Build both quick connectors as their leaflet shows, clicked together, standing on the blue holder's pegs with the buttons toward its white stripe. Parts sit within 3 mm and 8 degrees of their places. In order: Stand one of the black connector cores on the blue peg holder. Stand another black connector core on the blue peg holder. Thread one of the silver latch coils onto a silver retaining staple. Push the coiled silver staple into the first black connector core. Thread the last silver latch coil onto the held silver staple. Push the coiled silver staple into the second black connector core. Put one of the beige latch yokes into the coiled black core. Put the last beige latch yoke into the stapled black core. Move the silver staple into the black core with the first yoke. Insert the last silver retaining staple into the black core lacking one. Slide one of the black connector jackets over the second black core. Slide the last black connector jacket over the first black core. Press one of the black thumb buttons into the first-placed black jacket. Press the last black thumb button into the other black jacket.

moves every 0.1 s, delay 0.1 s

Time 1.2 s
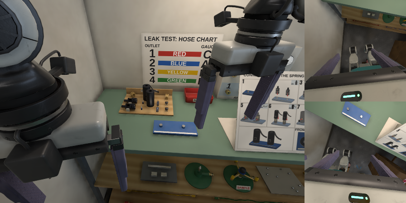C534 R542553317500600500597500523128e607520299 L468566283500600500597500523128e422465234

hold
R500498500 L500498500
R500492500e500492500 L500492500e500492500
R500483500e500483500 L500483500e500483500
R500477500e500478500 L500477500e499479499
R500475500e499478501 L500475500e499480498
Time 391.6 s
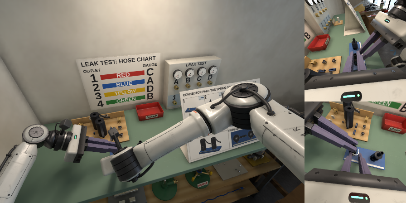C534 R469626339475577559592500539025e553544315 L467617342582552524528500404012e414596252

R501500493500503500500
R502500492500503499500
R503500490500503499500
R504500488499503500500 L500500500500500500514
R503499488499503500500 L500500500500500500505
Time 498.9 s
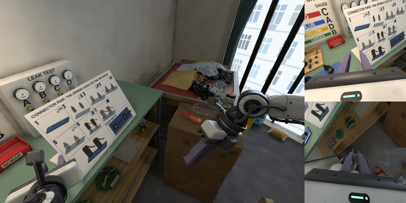C534 R534611322456590499586542527025e624535280 L423604318448550569580500560035e388583246

R498500500 L498500499
hold
hold
hold
L487500497500497496500
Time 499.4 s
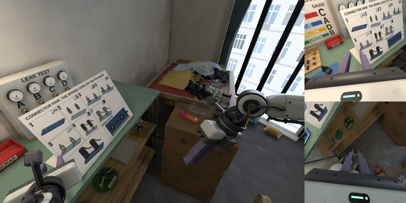C535 R531613321456590498586542529025e622537282 L420605315447550568579500561035e386585242

L473499493500494492500
L467499491501492491500
L466499491501492490500
L462499491501491488500e477479469
L458500490501489487500e476474466
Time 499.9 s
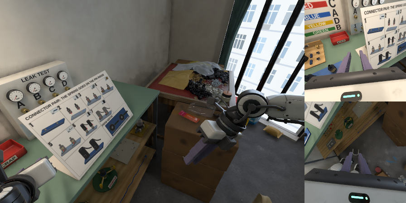C535 R531613321456590498586542529025e622537282 L402605310448559561568485572035e376577228

L457500489500488486500
L459500489500489486500
L461501490501489486500
L462502490501489486500
L463502491501489486500
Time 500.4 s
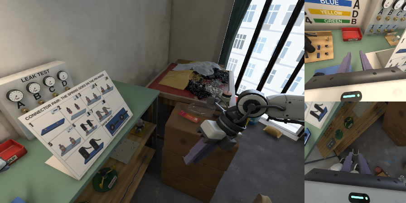C535 R531613321456590498586542529025e622537282 L382606305452571552547470583035e368565212

L465501491501489486500
L467502491500489486500
L468503492500489485500
L470503493501488486500
L471502493501488486500
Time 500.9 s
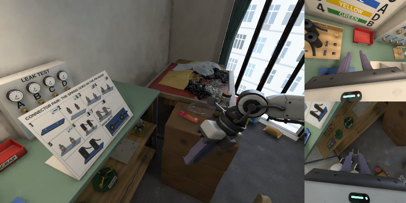C535 R531613321456590498586542529025e622537282 L361607300464583543515459590035e365548198

L473503493501489486500
L474503494501489486500
L476504494501489486500
L478504495501489486500
L479505495501489486500
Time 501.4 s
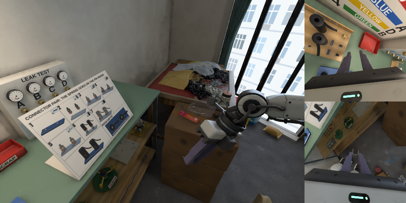C535 R531613321456590498586542529025e622537282 L349609296477589539487457589035e366544195

L481505495500489486500
L482506496500489486500
L484506497501489486500
L485506497501489487500
L486505497501488487500
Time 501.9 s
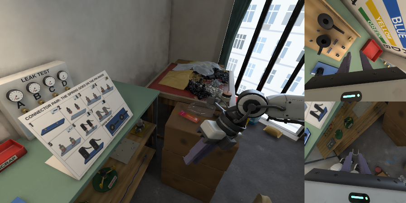C535 R531613321456590498586542529025e622537282 L339612294495593537457464583035e365546197

L488506498501488486500
L489507499500489486500
L490507499500489486500
L492507500501489486500
L493508500501489487500
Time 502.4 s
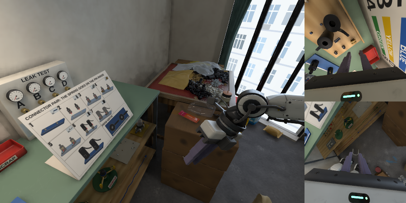C535 R531613321456590498586542529025e622537282 L332615293513591540430480569035e366555204

L495508500500489487500
L496507501500489488500
L497507501501491489500
L498509501501492491500
L497512502500494493500
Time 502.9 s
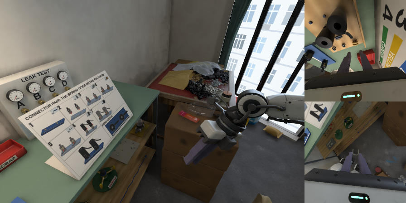C535 R531613321456590498586542529025e622537282 L330620293525586545416497554035e367560211

L496516502500497496500
L496517502500499499500
L497512501
hold
hold
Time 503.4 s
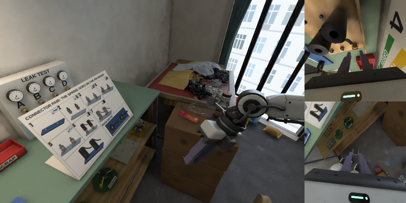C535 R531613321456590498586542529025e622537282 L329626294527585546414500552035e368563216

hold
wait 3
L499505500500501500500
L498511500
L499513500500501500500
L500511500
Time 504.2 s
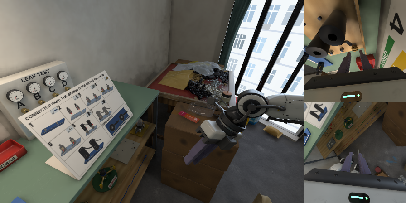C535 R531613321456590498586542529025e622537282 L328628294528585545415500552035e368564217

L500507500
L500504500
hold
hold
L500500500500500500493
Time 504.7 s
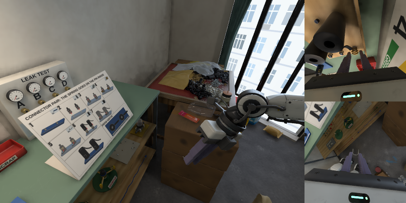C535 R531613321456590498586542529025e622537282 L328632294528585545415500553035e369565219

hold
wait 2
L500500500500500500493
hold
L500500500500500500493
L500500500500500500504
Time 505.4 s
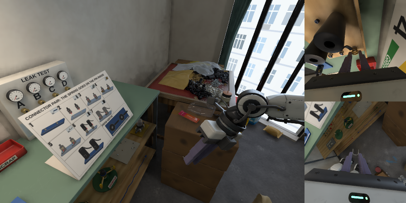C535 R531613321456590498586542529025e622537282 L328632294528585545415500553028e369565219

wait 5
L501493500
L501487500e497491493
L501484499
L502484499500501500500
L503483499499503502500
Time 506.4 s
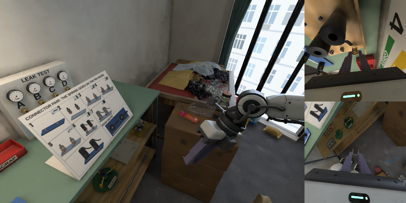C535 R531613321456590498586542529025e622537282 L329627294528585545415500553028e368563217

L503481498498506505500
L506479498497509507500
L508478498496511508500
L512477499496513509500
L517477499496514510500
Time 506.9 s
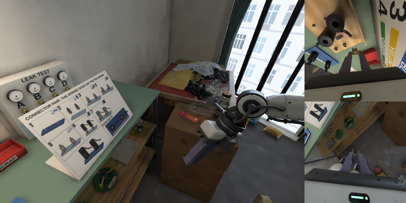C535 R531613321456590498586542529025e622537282 L333614293523591535427492568028e366557212

L522479501496514511500
L526481502496514511500
L531484503496514511500
L534486504497514511500
L538489505497515511500
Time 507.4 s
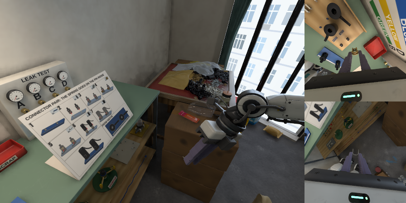C535 R531613321456590498586542529025e622537282 L346605294511596525447485584028e365553209

L541491506497515510500
L546493507498514510500
L549495508499513510500
L550497508499513510500
L550499509499513510500
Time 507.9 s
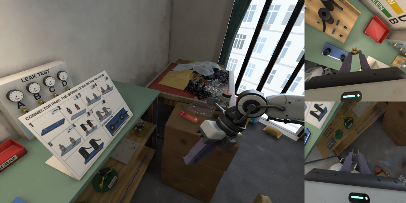C535 R531613321457590498586542529025e622537282 L370601298496598520475480595028e366554212

L550501510499512509500
L550502510499511508500e508511533
L551503510500510508500e510509535
L551504510500510508500e512503538
L551505510500510508500e513495540
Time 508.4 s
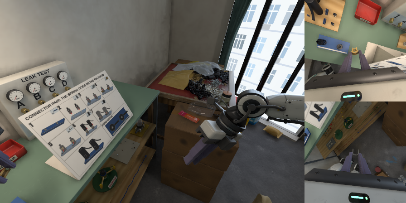C535 R531613321457590498586542529025e622537282 L398601304483596521500478598028e369560228

L551506510500509507500e515488541
L551507510501509506500e518484541
L550507509501509506500e523483542
L546507509501508506500e525482540
L541507508500506505500e527487536
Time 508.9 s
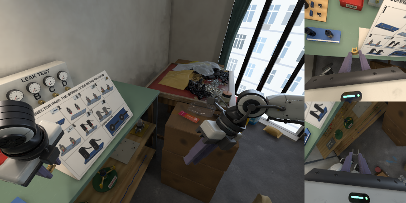C535 R531613321457590498586542529025e622537282 L428605310472592526521479595028e382552256

L535507507500505503500e525488529
L531506506501505503500e524492524
L530505506501505503500e525497522
L528505506501504503500
L517503503
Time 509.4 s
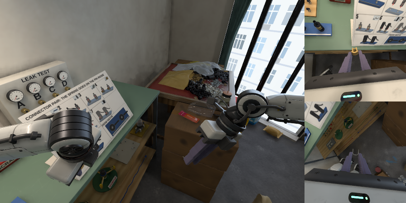C534 R532612322456590499586542529025e623535283 L446607315468590530531480593028e394547270

L505501500500501500500
hold
hold
B500500501
B500500506
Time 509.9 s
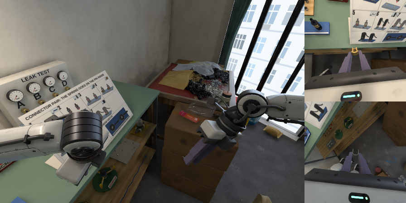C535 R531613321456590498586542529025e622537282 L447609314468590530532480593028e397549271

B500500516
B500500527
R499500500 L499500500 B500500538
B500500547
R499500500 L499500500 B500500556
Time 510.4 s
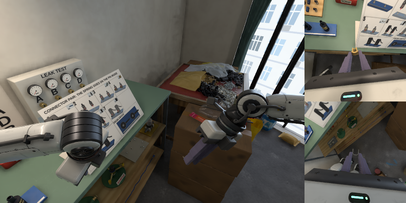C534 R528611320456590498586542530025e620534280 L444606312468590530531480593028e395547271

B500500563
R499500500 B500500569
B500500574
B500500576
L499500499 B500500577
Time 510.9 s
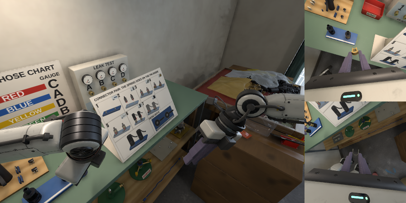C534 R526612322457590496584542534025e619535288 L442607310466590529527480594028e395548264

B500500576
L500500500 B500500574
B500500570
B500500564
B500500557
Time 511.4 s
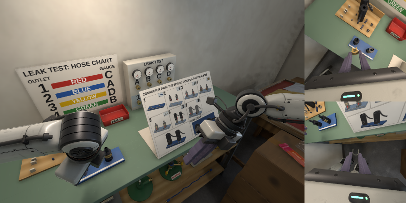C535 R526612321457590496585542533025e619535286 L443608309467590529528480594028e395548264

B500500549
B500500540
R501500500 L501500500 B500500529
B500500518
hold
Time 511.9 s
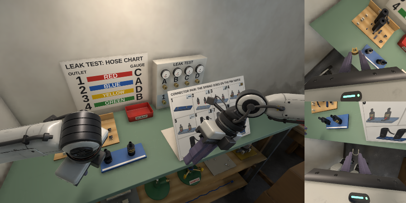C534 R532613322457590498586542529025e624537283 L449609314468590530532480593028e399550271

R501500500 L501500501
hold
hold
hold
L504504502501504503500
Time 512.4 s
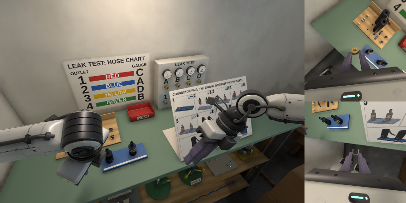C534 R534613322456590499586542528025e624537282 L450609315468590530533480592028e399550273

L509509504501508507500
L513513505502510509500
L514515506503512511500
L514515506504514512500
L514514507504514511500
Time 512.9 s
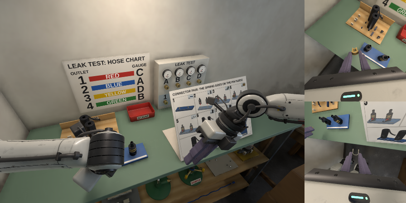C535 R534613322456590499586542528025e624537282 L456616318460581542554484583028e410552279

L513514507505514511500
L511513507505514511500
L509512507505514511500e518499507
L507511508505514511500e517498506
L506509508506514511500
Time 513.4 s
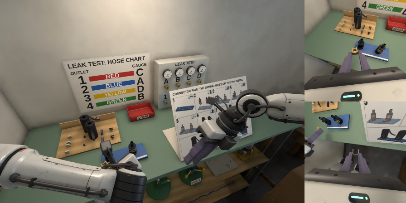C534 R534613322456590499586542528025e624537282 L462623322457567560577492564028e420553283

L505508508506514511500
L503507507506513510500
L500507507506511508500
L498510508504507505500
L496513509
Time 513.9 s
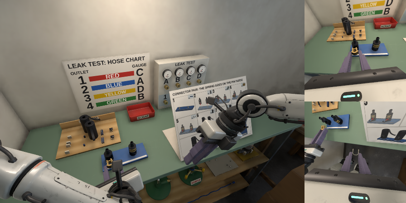C534 R534613322456590499586542528025e624537282 L463627326461553575589499546028e424554284

L497509506
L498503502
hold
hold
L500500500
hold
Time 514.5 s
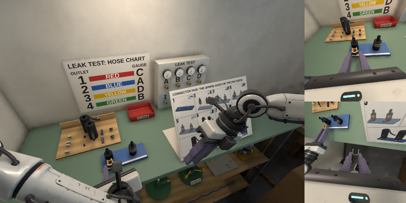C534 R534613322456590499586542528025e624537282 L462630328462553576589500545028e424556283

hold
hold
hold
L501500500
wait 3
L499500504499501500500
L498499507
L497499508
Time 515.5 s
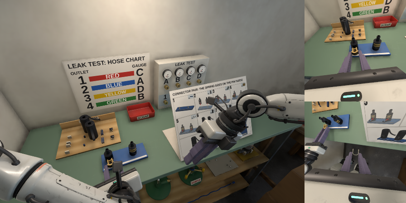C534 R534613322456590499586542528025e624537282 L462630329462553576589500545028e423555283

L497500507e498496500
L497500507e498496500
L497500506e499497500
hold
L499500501
